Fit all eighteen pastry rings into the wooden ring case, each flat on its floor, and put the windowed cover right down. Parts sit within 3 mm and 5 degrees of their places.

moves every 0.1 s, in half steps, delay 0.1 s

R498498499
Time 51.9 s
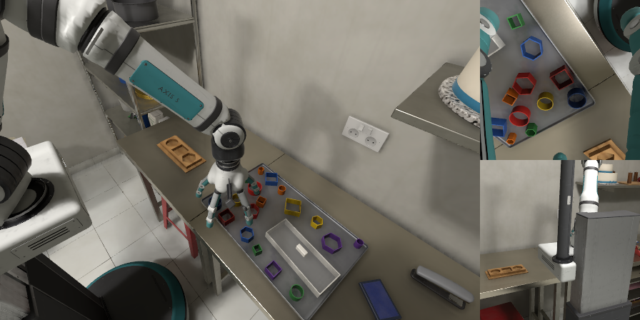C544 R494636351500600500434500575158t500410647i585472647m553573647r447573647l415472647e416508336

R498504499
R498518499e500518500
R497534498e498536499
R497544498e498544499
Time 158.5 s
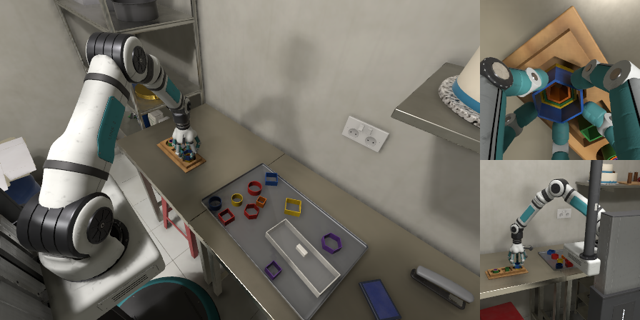C544 R440684454500600500430500572046t500469646i529490646m518525646r482525646l471491646e431550382

R501508496
R501508496
R500508497
R501508498
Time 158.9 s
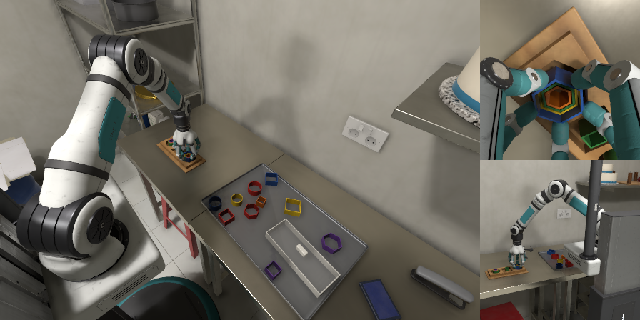C544 R440686454500600500430500572045t500469646i529490646m518524646r482525646l471490646e431551383

R500508497
R500506497
R500504497
hold
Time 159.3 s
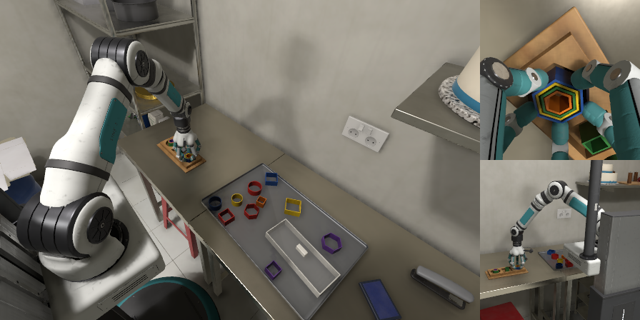C544 R440688454500600500430500572045t500469646i529490646m518524646r482525646l471490646e431552383

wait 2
Rt500501500i497501499m497498499r502498499l503501499
Rt500499500i499500500m500499500r500499500l501500500
Ri501500500m500501500r500501500l499500500
Ri501500500m500501500r500501500l499500500
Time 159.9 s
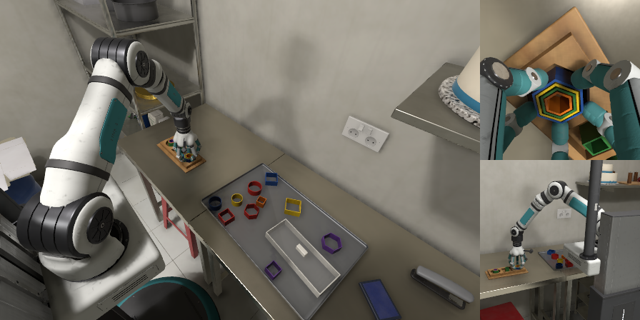C544 R440688454500600500430500572048t500467646i531490646m519525646r481526646l470490646e431552383

Rt500499500i501500500m501501500r499501500l499500500
Ri501500500m501502500r499501500l499500500
Rt500495500i505498500m504505500r497504500l495499500
Rt500494500i506498500m506508500r496506500l494498500
Ri506498500m506509500r495507500l493498500
Rm503505500l494498500
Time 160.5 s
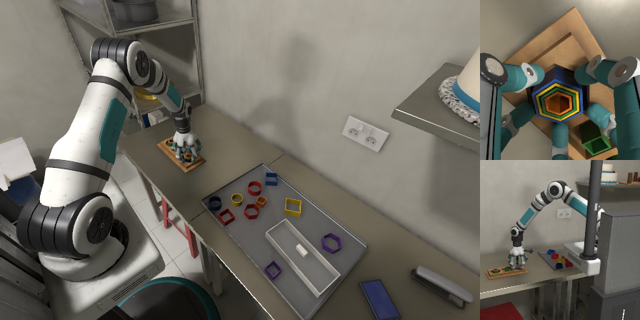C544 R440688454500600500430500572061t500461646i536488646m524532646r478531646l465489646e431552383

Rm500501500r499502500
Rt500499501l496499501
R500490497
R500472497m499499500
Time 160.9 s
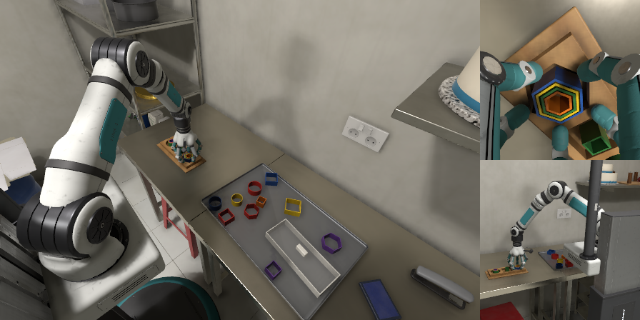C544 R440688454500600500430500572065t500460647i538487646m524533646r476533646l460487647e431552383

R502454494500506500500l501500500
R506440492500514500500
R512438487500522500500
R516444482500530500500l502501500
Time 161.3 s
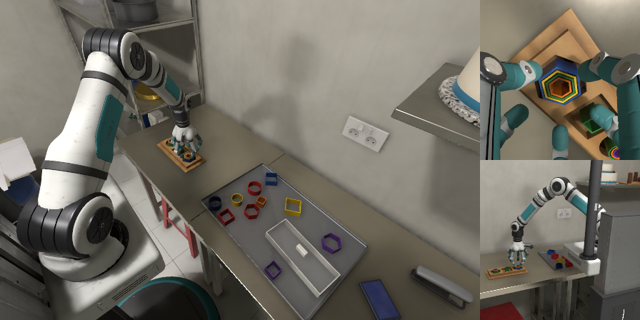C544 R442677453500600500437500578064t500460647i538487646m523532646r477533646l461487647e432544378

R522454474500536500500
R527462470500538500500l501500500
R532470467500538500500
R536480462500538500500
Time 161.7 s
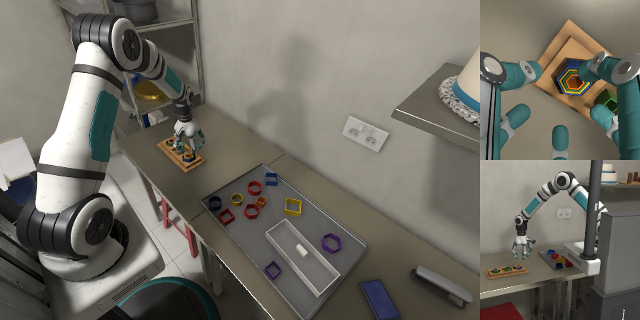C544 R447669447500600500461500592064t500460647i538487646m523532646r477533646l462488647e434537372

R538488459500536500500
R537492460498536499500
R539494462498538499500
R538498459500538500500
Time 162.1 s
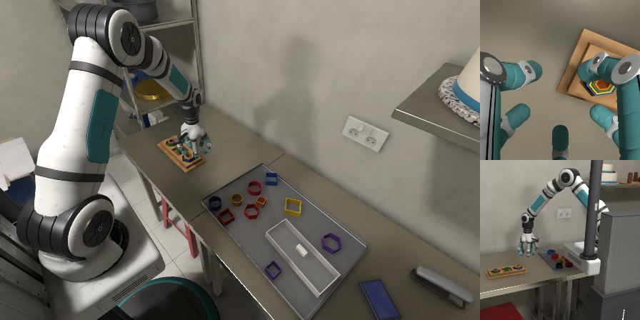C544 R456667439500600500488500599064t500460647i538487646m523532646r477533646l462487647e437533367

R538498459500536500500
R538498459500536500500
R538498459500536500500
R538498459500538500500
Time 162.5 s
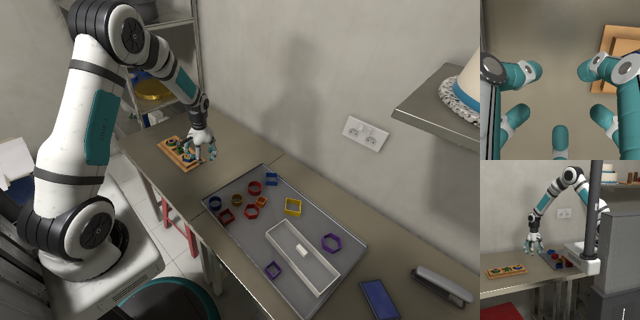C544 R464667430500600500516500599064t500460647i538487646m523532646r477533646l462487647e441531363

R537498460500538500500
R538498459500536500500
R538498459498536499500
R540498460498538499500
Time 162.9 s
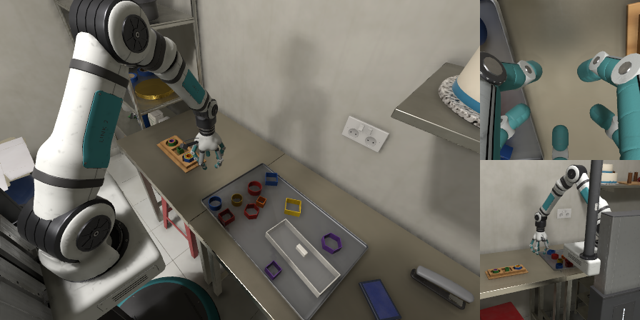C544 R472667422500600500543500590064t500460647i538487646m523532646r477533646l462487647e445529359

R538498459500536500500
R538498459500536500500
R538498459500538500500
R537498460500538500500
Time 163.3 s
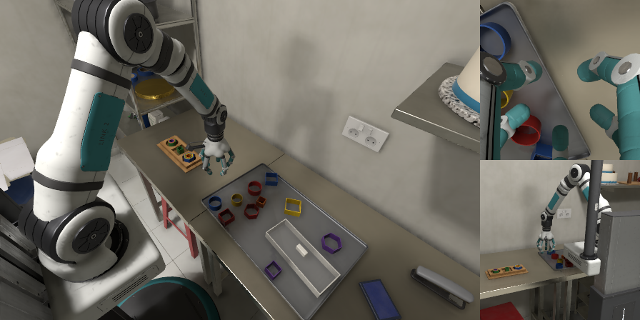C544 R481667414499600500566500575064t500460647i538487646m523532646r477533646l462487647e449527355

R537496460500536500500
R538498459498536499500
R538498459498536499500
R540498460501538498500
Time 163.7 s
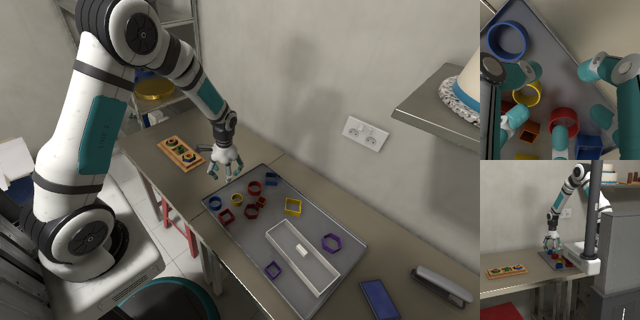C544 R489667405500600499584501554064t500460647i538487646m523532646r477533646l462487647e452526351

R540498460501538498500
R538498459500536500500
R536498459500536500500
R538498459500538500500
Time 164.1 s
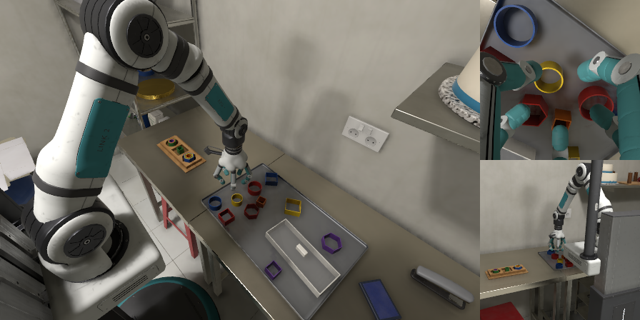C544 R497667397500600500596500528064t500460647i538487646m523532646r477533646l462487647e456525347

R538500459498536499500
R538502459498536499500
R537506460500538500500
R537510460500538500500
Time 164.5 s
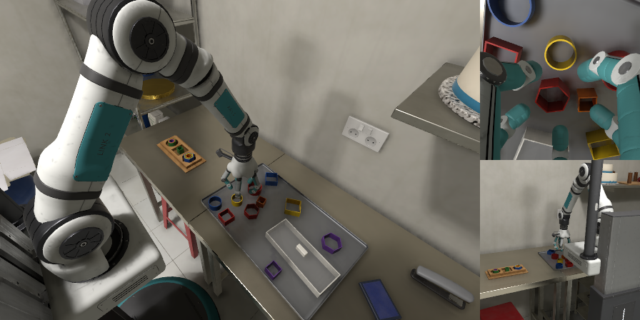C544 R506668389500600500600500501064t500460647i538487646m523532646r477533646l462487647e460526344

R535516464500536500500
R532526467500536500500
R526536472500536500500
R520542477500532497500
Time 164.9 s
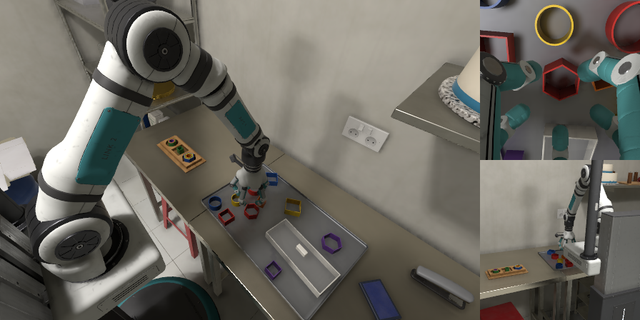C544 R513674382499600500596501473064t500460647i538487646m523532646r477533646l462487647e466529343

R512544484500524497500
R507542490
R504530495
R500514497
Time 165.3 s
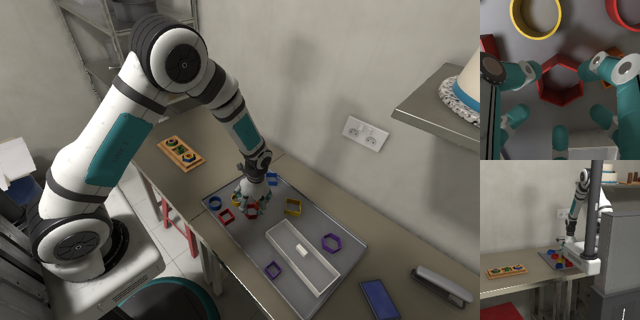C544 R515683380500600500593500463064t500460647i538487646m523532646r477533646l462487647e471534346

hold
hold
hold
R501510498
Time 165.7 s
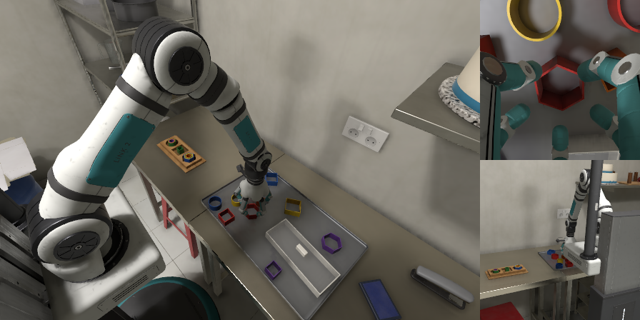C544 R515683380500600500593500463064t500460647i538487646m523532646r477533646l462487647e471534346

R502522497
R502528497
R501526498
R501516498
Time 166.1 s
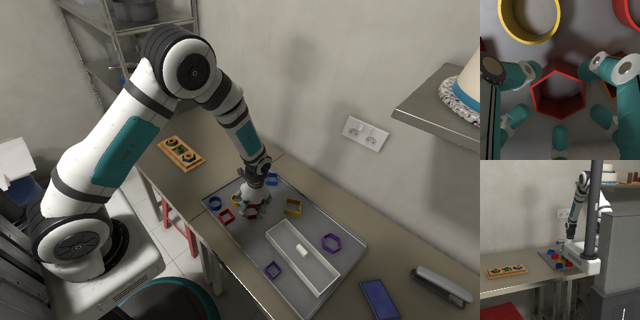C544 R515689380500600500593500463064t500460647i538487646m523532646r477533646l462487647e474538348

hold
hold
hold
R498498499t500504500i498501501m499498501r501498501l504501500
Rt500506500i496502501m498497501r502497501l505502500
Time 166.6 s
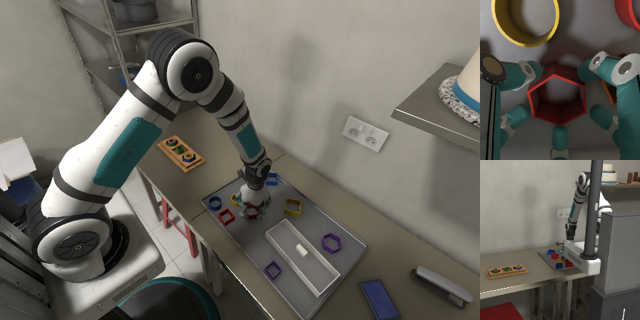C544 R515689380500600500593500463063t500461647i538488646m523532646r477533646l463488647e474539348

Ri496502500m497496500r502496500l505502500
Rt500503500i495502500m497496500r503495500
Rt500504498i495502498m497495498r503496498l505502498
Rt500506498i492502497m495493497r505493497l508503497
R500488497
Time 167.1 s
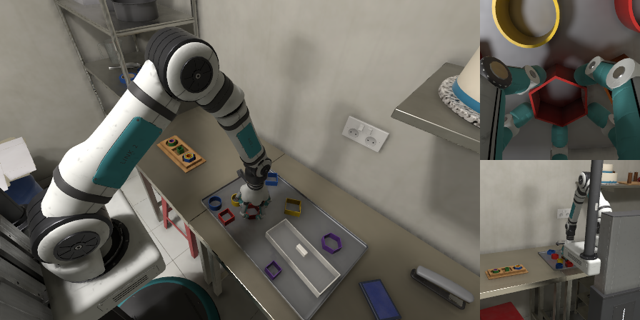C544 R515689380500600500593500463054t500466646i533490646m521528647r479529646l468489646e474539348

R500470497
R494446501500498500500
R487422510500494500500
R471416526500488500500m495495498l507502498
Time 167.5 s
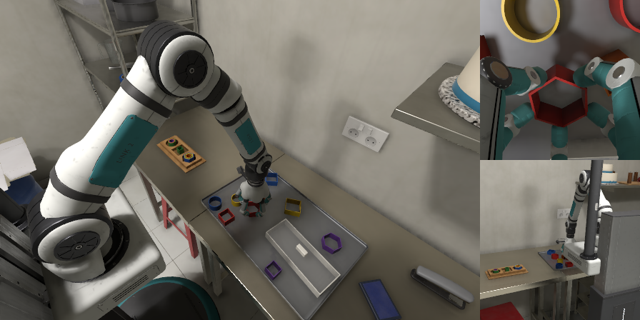C544 R515681381500600500593500464053t500467646i532490646m521528646r479528646l468489646e469532345

R454426545502484501500
R437448560500484503500
R427472570499484502500
R422490574500482500500
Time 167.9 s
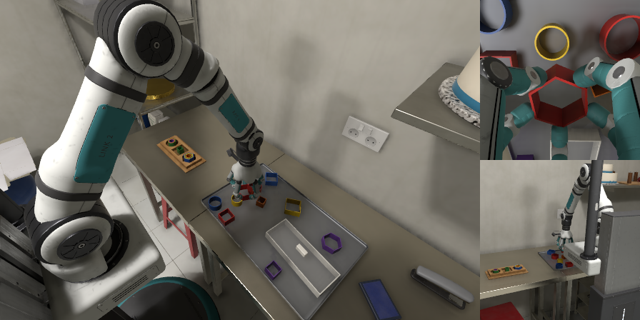C544 R504668391500600500597500475053t500467646i532490646m521528646r479528646l468489646e458526346

R421498575500482500500
R422498574502482501500
R422498574502482501500
R422498574502482501500
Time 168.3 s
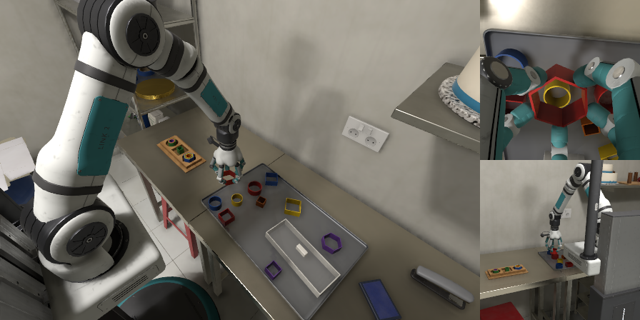C544 R487667408500600500599500489053t500467646i532490646m521528646r479528646l468489646e450527354

R421498575502482501500
R421498575502482501500
R422498574502484501500
R422498574502482501500
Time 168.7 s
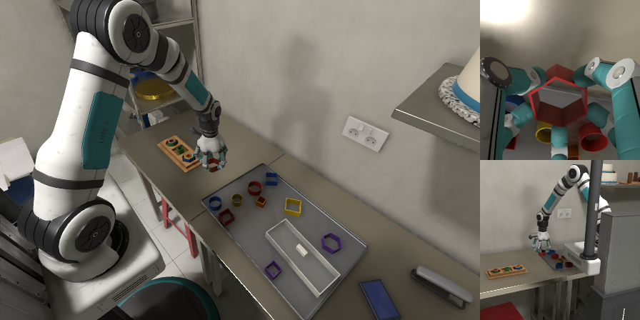C544 R469667425500600500600500502053t500467646i532490646m521528646r479528646l468489646e442530362

R422498574502482501500
R422502574502482501500
R422506574499482502500
R429522567500484500500
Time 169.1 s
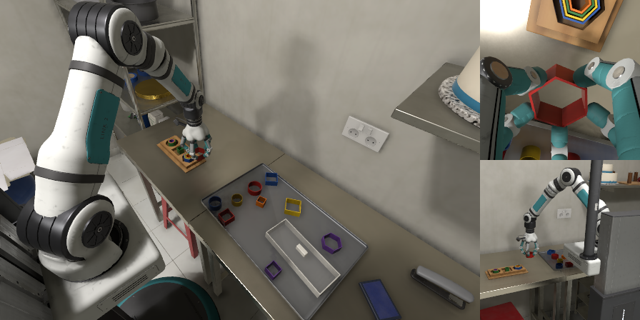C544 R453668442500600500599500515053t500467646i532490646m521528646r479528646l468489646e435536371

R439544557502484501500
R458554539502488501500m494495497r505495498
R480550517
R495534504
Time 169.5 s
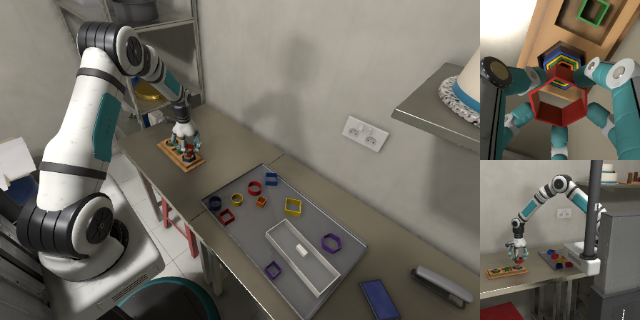C544 R441677453500600499597500525053t500467646i532490646m520528646r479528646l468489646e431546379

hold
R500500497
hold
hold
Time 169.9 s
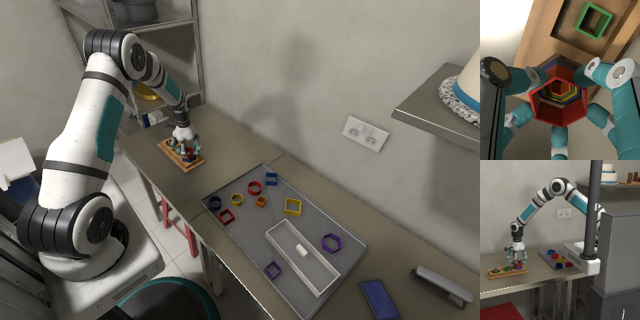C544 R441681454500600499597500525053t500467646i532490646m520528646r479528646l468489646e431547380

hold
R500498497
R500500497
R500502497
R500504497
R500506497
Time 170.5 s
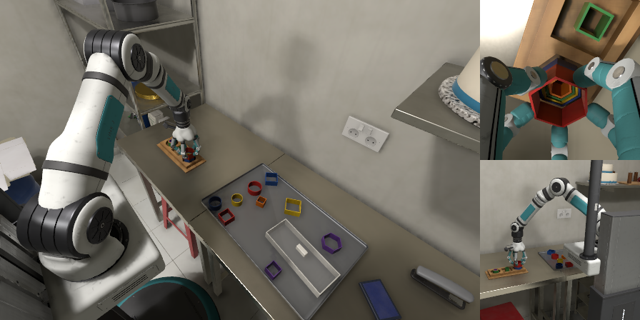C544 R441681453500600499597500525053t500467646i532490646m520528646r479528646l468489646e431548380

R500508497
R501508498502502501500
R500506500
R500506497
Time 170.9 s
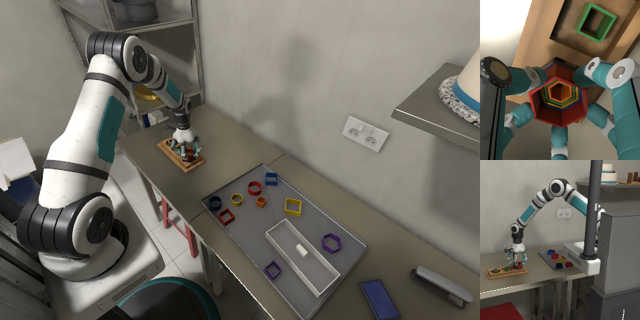C544 R441684454499600500597501524053t500467646i532490646m520528646r479528646l468489646e432549381

R500508497
R500510497
R500508497
R500508497
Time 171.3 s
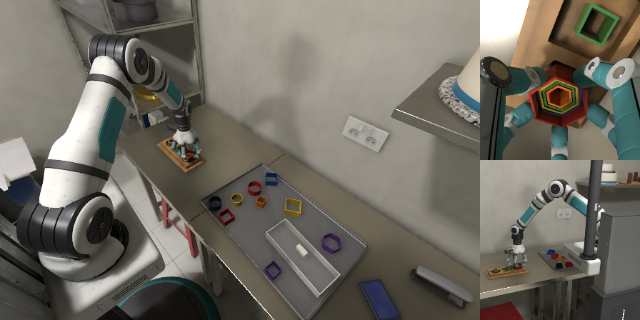C544 R441686454499600500597501524053t500467646i532490646m520528646r479528646l468489646e432550382

R500508497
R500508497
R500506497
R500504497t500505498i495502499m495495498r506495498l507503497
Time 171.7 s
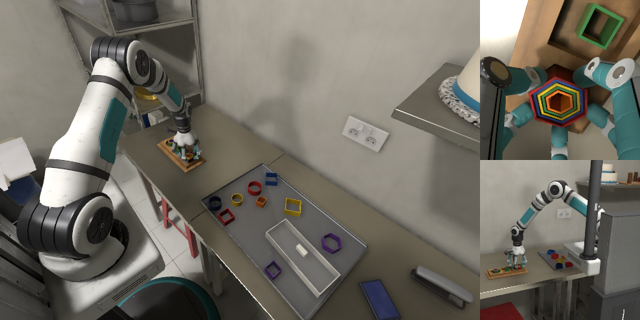C544 R441688454499600500597501524053t500467646i532490646m520528646r479528646l468489646e432552383

hold
hold
Rt500504499i496501499m496496499r504496499l505502499
Rt500501500i499500500m498499500r501499500l502500500
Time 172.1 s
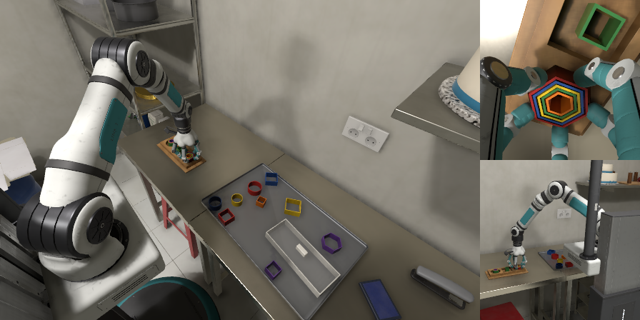C544 R441688454500600500597500524053t500467646i532490646m521528646r479528646l468490646e432552383

Rt500499500i501500500m500500499r499500500l500499500
Rm500501500l499500500
Rt500499500i501500500m500501500r499501500
Rt500499500m500501500l499500500
Rt500497500i503499500m502503500r498503500l497499500
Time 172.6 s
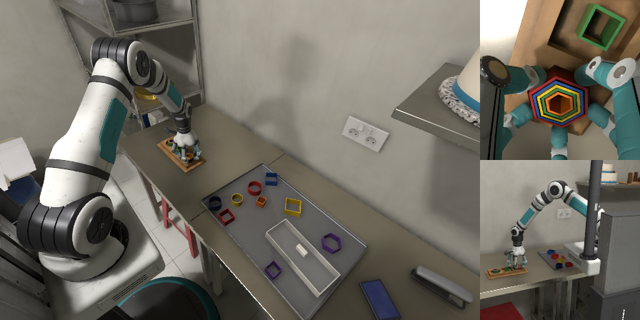C544 R441688454500600500597500524056t500465646i534490647m522529646r478529646l467489646e432552383

Rt500493500i508497500m504507500r496507500l492498500
Rt500492500i510496500m506508500r494509500l490497500
Ri510496500m506508500r495509500l490497500
Rr496507500l493498500
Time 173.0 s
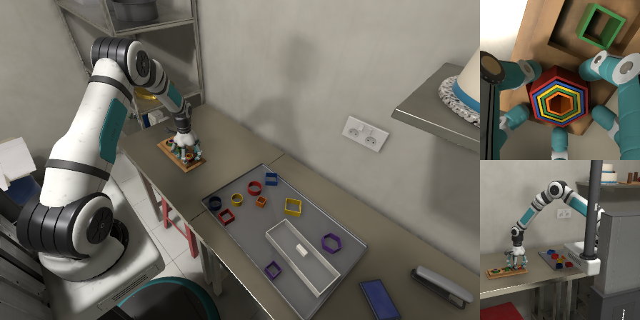C544 R441688454500600500597500524073t500457647i542486646m527537646r473537646l458486646e432552383

Rm503504500
Rm499499501
Rm497496500r499501501
R500496497i498501500m497496500r500499501l500500501
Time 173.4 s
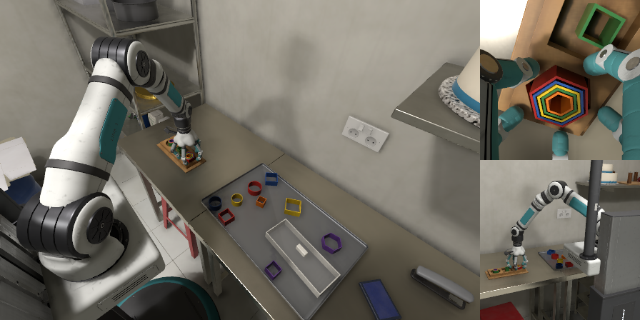C544 R441688454500600500597500524077t500456647i545485646m528538647r472540646l455486646e432552383

R501480496i496501500l501500500
R504458495r501498500l503501500
R512430491500502500500r502497500l503501500
R524414481r503496500l503501500
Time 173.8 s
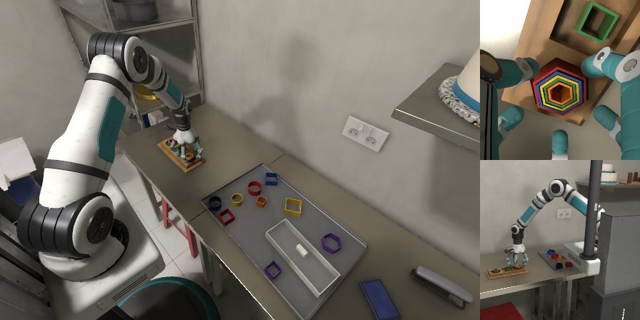C544 R442680453500600500597500524074t500456647i542486646m526536646r472538647l457486647e432546380

R548420463500504500500r502497500
R570440447500506500500
R581466439500506500500
R587486435498506499500
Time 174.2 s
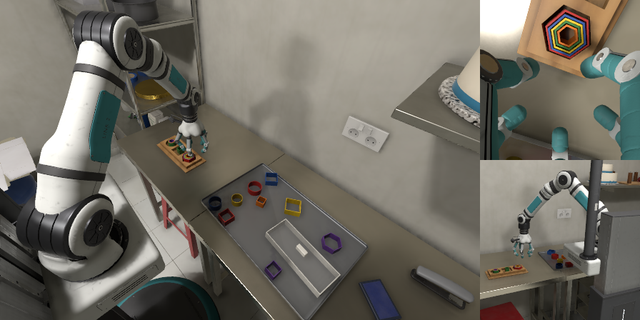C544 R455667443499600501598500520072t500456647i542486646m526536646r474536647l458487647e437536369

R591496433498506499500
R592498431500506500500
R590498430500506500500
R589496432498506499500
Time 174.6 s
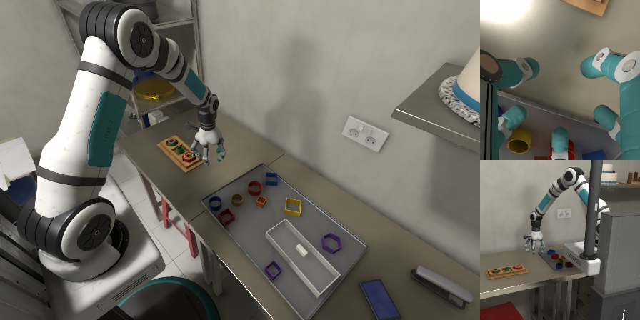C544 R475667429499600500599501516072t500456647i542486646m526536646r474536647l458487647e446532362

R591498433498506499500
R591498433498506499500
R591498433501506498500
R589498432501506498500
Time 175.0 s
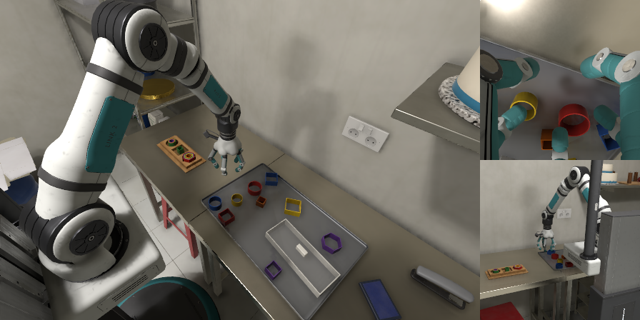C544 R494667415499600500599501511072t500456647i542486646m526536646r474536647l458487647e455531356

R590498430498506499500
R592498431498506499500
R591500433498506499500
R591498433500506500500
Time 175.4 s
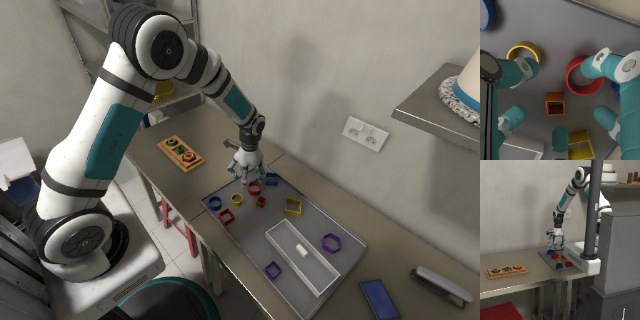C544 R514667400499600500600501507072t500456647i542486646m526536646r474536647l458487647e464531350

R591498433500506500500
R589498432500506497500
R589498432500506497500
R591498433500506500500
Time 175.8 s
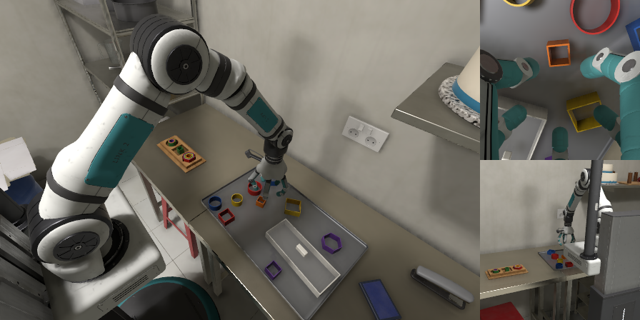C544 R534667386500600500600500502072t500456647i542486646m526536646r474536647l458487647e473534343

R591500433500506500500
R591498433500506497500
R589498432498506499500
R589498432498506499500
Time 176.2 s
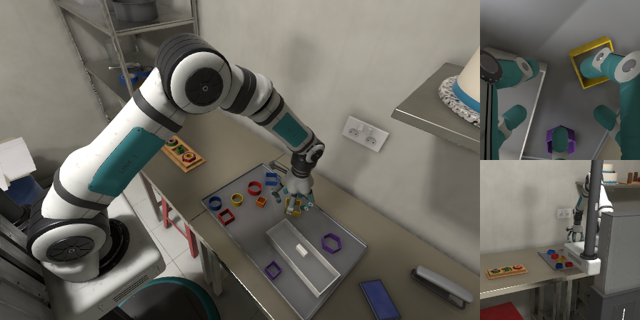C544 R554667372499600500600501498072t500456647i542486646m526536646r474536647l458487647e483540337

R591498433500506500500
R589500435501506498500
R588508433500506497500
R584520435498506499500
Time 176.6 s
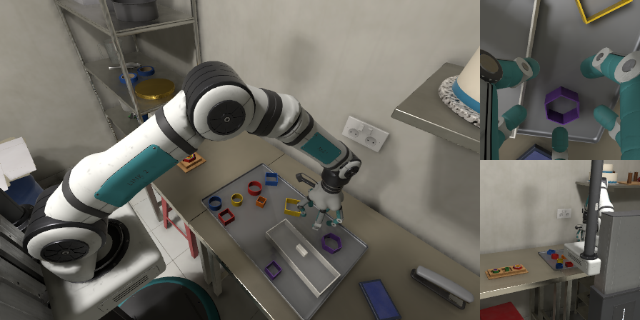C544 R573668357499600500600501493072t500456647i542486646m526536646r474536647l458487647e493549330

R570544447
R552564461501504498500
R528562479
R510546490500502497500
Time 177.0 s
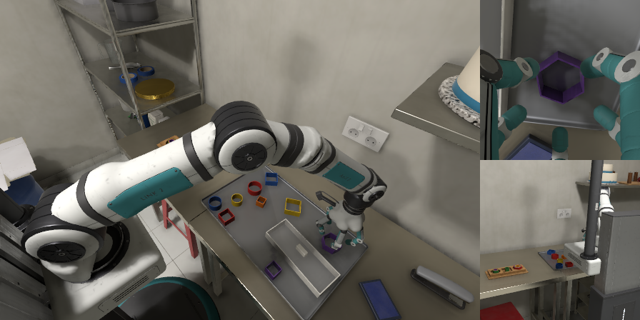C544 R585680348499600501600501491072t500456647i542486646m526536646r474536647l458487647e501563327

R498524499
hold
R497498500
hold
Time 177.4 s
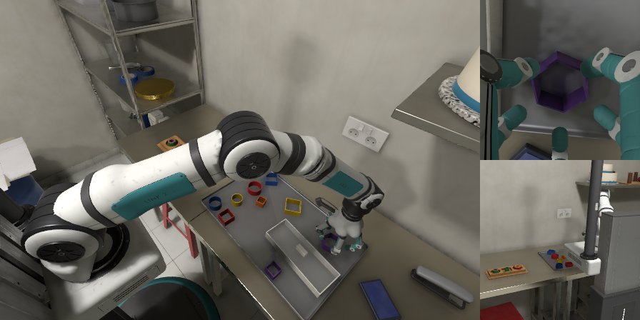C544 R585683348500600500600500490072t500456647i542486646m526536646r474536647l458487647e502565327

hold
hold
R497498500
R496498502
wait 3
R500510500
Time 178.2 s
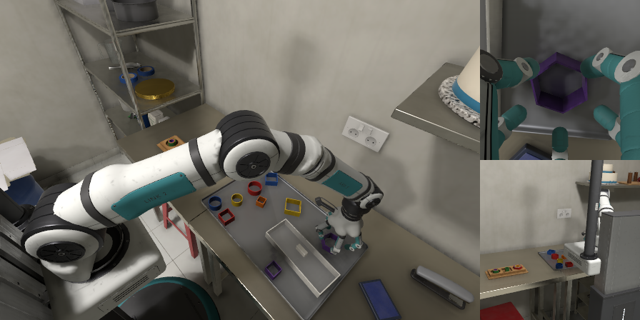C544 R585683349500600500600500490072t500456647i542486646m526536646r474536647l458487647e502565327

R500522503
R500528503
R499524502500498500500
R498514499
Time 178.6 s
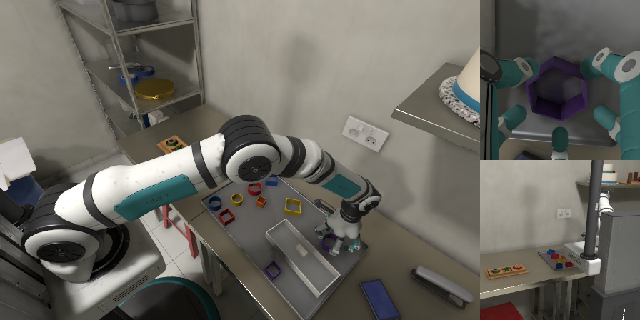C544 R585688349500600500600500490072t500456647i542486646m526536646r474536647l458487647e503569328

hold
hold
hold
Rt500503500i497501500m498497500r502497500l503501500
Rt500505500i496502500m497496500r503496500l505501500
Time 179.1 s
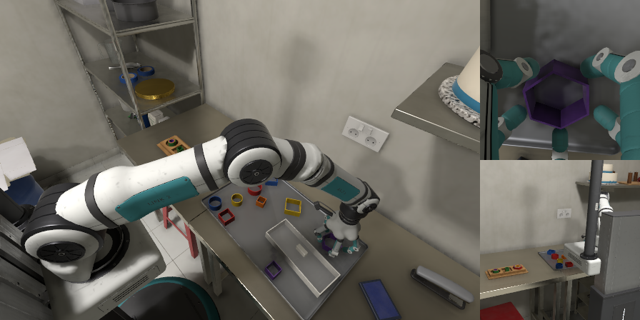C544 R586689349500600500600500491070t500457646i541486646m526535646r475535647l459487647e503569328

Ri496502500r503496500l505501500
Rt500504500i496502500m497496500r502496500l504501500
Rt500503499i496501499m497497499r503496499l504502499
Rt500505498i493502498m495494498r505493497l507503498
R498488499
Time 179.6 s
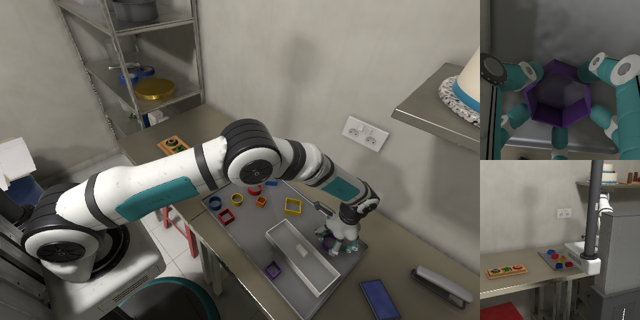C544 R586689349500600500600500491061t500462646i537488646m523532646r477531647l463488646e503569328

R497470500m496494498
R492444504l506502498
R484418511500498500500
R466412522500496500500r504495498
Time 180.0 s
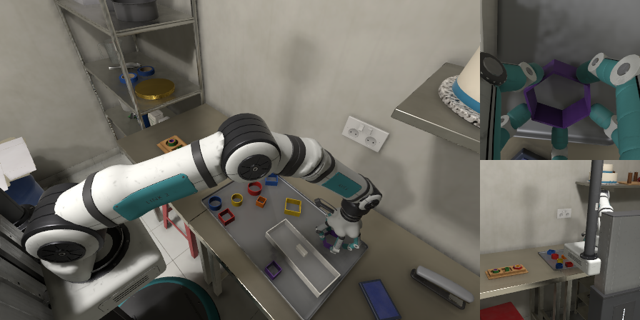C544 R585681350500600500600500491060t500462646i536488646m523531646r478530646l464488646e500561328

R443426539500496500500
R425450553499494502500
R414474561499494502500
R410490563500494500500
